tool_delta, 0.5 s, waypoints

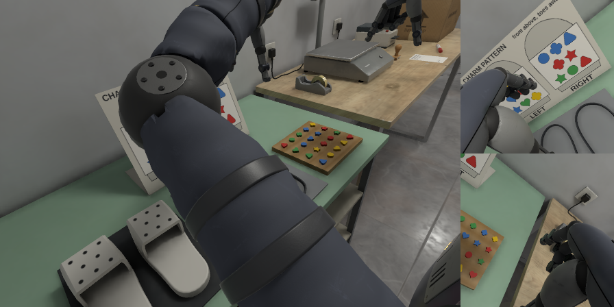R 402 176 700, 0 100 0, -67 0 74, 71, tips 15 -12 123, 16 105 124, 6 43 79, -10 40 69, -22 39 66. L 17 179 560, 0 100 0, 67 0 -74, 96, tips 15 12 123, 21 -106 124, 4 -106 125, -13 -107 122, -28 -104 102. Camera 491, -6 58 81, 100 10 0

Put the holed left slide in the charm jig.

R497504520500500500499t500500500i500501500m500500495r500500497l501500495 L500500500
